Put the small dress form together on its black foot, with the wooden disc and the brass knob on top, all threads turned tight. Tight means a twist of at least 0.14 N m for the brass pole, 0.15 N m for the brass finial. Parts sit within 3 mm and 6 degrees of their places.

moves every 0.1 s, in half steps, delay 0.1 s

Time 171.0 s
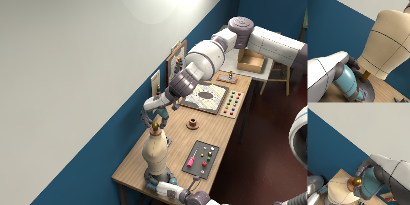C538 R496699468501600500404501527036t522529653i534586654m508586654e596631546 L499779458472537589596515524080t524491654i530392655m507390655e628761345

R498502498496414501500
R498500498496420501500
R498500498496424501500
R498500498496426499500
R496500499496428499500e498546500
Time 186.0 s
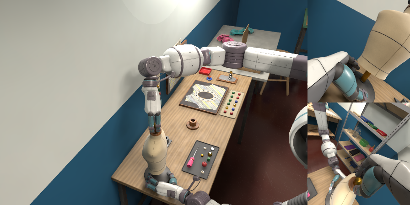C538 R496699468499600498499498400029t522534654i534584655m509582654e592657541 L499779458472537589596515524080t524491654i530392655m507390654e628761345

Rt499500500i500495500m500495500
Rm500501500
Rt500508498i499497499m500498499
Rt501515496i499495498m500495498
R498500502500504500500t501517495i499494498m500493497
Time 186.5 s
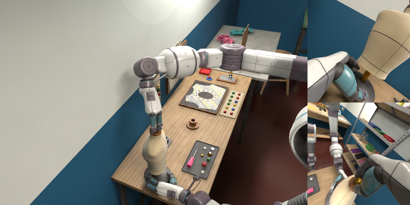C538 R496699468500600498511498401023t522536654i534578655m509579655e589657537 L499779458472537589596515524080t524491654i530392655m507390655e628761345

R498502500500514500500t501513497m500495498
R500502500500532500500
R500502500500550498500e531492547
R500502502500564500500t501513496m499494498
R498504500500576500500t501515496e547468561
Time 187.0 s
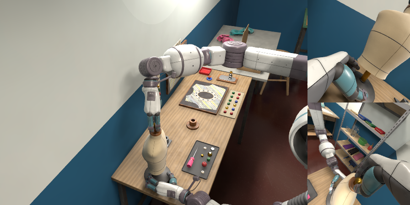C538 R496699468501600499483499401021t521537653i534578655m509579654e593657543 L499779458472537589596515524080t524491654i530392655m507389655e627761345

R498504500500582500500t502517495i499492498m499492497e548446557
R498504502500578502500
R500504502500572502500e530438531
R498504502500568500500
R498504502500568500500e511454506
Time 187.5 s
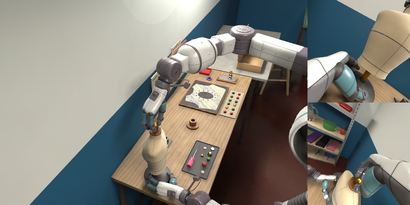C538 R496699468501600499425500434020t522538653i534578655m508578654e603644555 L499779458472537589596515524080t524491654i530392655m507389655e627761345

R498504502502568500500e504498503
R498504502502572500500e493528494
R495504503502578500500
R495502503502584500500
R496502501502588500500
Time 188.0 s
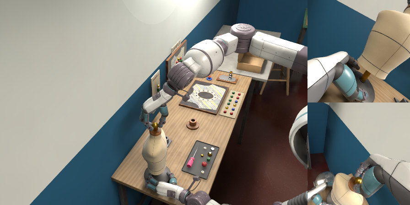C538 R496699467501600498400501494020t522537653i535578655m508578654e602641554 L499779458472537589596515524080t524491654i530392655m507389655e628761345

R496502501504592501500e452480443
R495502503504594499500
R495500503504594499500e442488423
R497500504502594498500m500495498
R497500504502596498500e444502415
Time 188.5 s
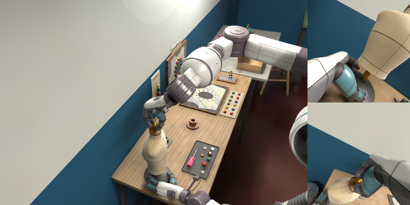C538 R496700467500600497428502570020t522537653i534577655m508577654e591638540 L499779458472536589596515524080t524491654i530392655m507389655e628761345

R497500504503596496500e447494410
R497500504505588497500e454480413
R498498502503578496500
R499498504503564496500t502510498i499496499m500497499e473496441
R499498504502546498500t501501500i500499500m500499500e483480456
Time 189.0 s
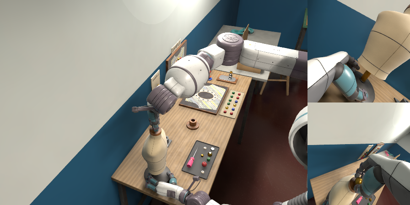C538 R496700467499600498498502600020t520537653i534577654m508578654e579638520 L499779458472536589596515524080t524491654i530392655m508389655e627761345

R499498504502524498500t502500500i500501500m500500499e493472472
R500500502500500498500t502500500i500502500m500501500
R500502502498476498500i500502500
R500502502498456498500t502501499i500502500m500502500
R500500502498442498500t501497499i500505500m500505500e523474546
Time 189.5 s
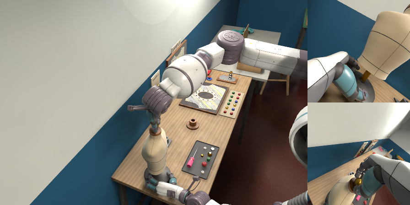C538 R496700468500600499502501600025t520533654i534579655m508579654e578634516 L499779458472536589596515524080t524491654i530392655m507389655e627761345

R500502502498428498500t501495499i500508500m500507500
R500502502498420500500t500495500e537492571
R502502500498416500500t500498500i499503500
R500500500498416500500i499501500e545518579
R500500500498416500500t500501500
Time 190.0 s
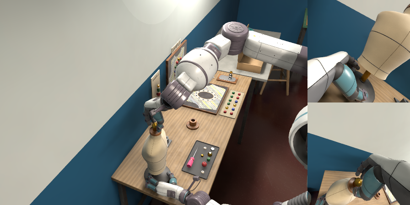C538 R496700468501600499439501579038t521528653i534586655m508586654e586631531 L499779458472537589596515524080t524491654i530392655m507389655e627761345

R500502500498416500500m501501500
R500502500496416499500e551512570
R500502500496422499500t500503500i500497500m500498500
R500500502496430499500t500505500i500495500m500496500
R498500500498444502500i500495500e531514537
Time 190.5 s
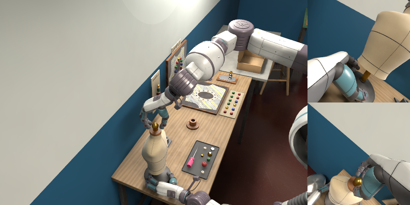C538 R496700468501600500402501519035t522530653i534585655m509586654e597634548 L499779458472537589596515524080t524491654i530392655m507389655e627761345

R498500500498460502500t500504500i500495500m500496500
R498500498498474500500t500503500i500495500m500496500
Rt500503500i500495500m500496500
Rt500498500i500500499m500496500
R498500502498500500500i500501499m500496500
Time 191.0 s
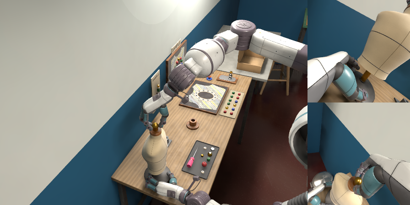C538 R496700468500600499400500493025t522534653i534579655m509579654e602637553 L499779458472537589596515524080t524491654i530392655m507390655e628761345

Ri500501500m500496501
Ri500501500m500496500
Rt500501500m500499500
Rt500509498i499497499m500497498
R500502498500504500500t501516497i499493499m499494497
R500502498500512500500t501512498i499495499m499495498
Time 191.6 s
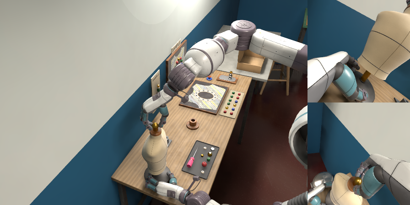C538 R496700468500600498400500493023t521535653i533580654m509575654e602637553 L499779458472537589596515524080t524491654i530392655m507390655e628761345

R498500498500522500500t501512497i499495498m500494497
R498502498500536500500t502514496i499493498m500492497
R498502498502550500500t503517495i499492498m500491496e475482470
R498500500502562498500t505519495i499492498m499490496
R498500498502564498500t506521494i498491497m499489495
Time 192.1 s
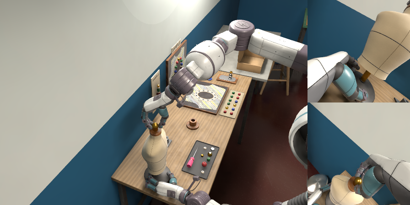C538 R496700468500600498403500524020t518536652i534578654m509575654e599636550 L499779458472537589596515524080t524491654i530392655m507390655e627761345

R498500500502558500500t507523493i498490497e464488454
R498500500502548500500
R498498500502536500500
R498498500502522498500
R498498502500510498500
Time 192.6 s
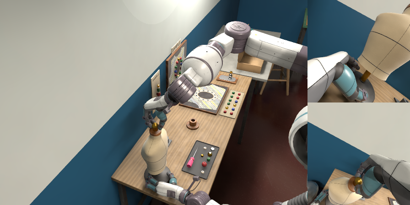C538 R496700467500600498421501562019t518537652i534578654m509575654e591634540 L499779458472537589596515524080t524491654i530392655m507389655e627761344

hold
R498498502500502500500t509522493
hold
hold
R498498500500508500500
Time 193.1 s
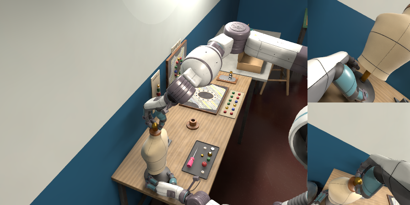C538 R496700467500600498423501563019t518537652i534578654m509575654e591634539 L499779458472537589596515524080t524491654i530392655m507389655e627761344

R498498500500514500500
R498498500500524500500t509523493e486494477
R498498500500530498500
R498498500502534498500
R498498500502534500500
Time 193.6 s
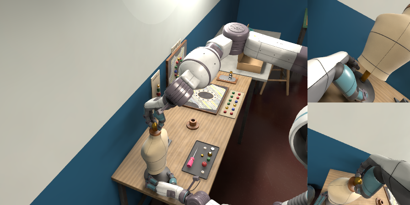C538 R496700467500600498435502576019t519537652i534578654m509574654e588633536 L499779458472537589596515524080t524491654i530392655m507389655e627760344

R498498500500528500500
R498498502500520500500t510523493
hold
hold
R498498502500504498500
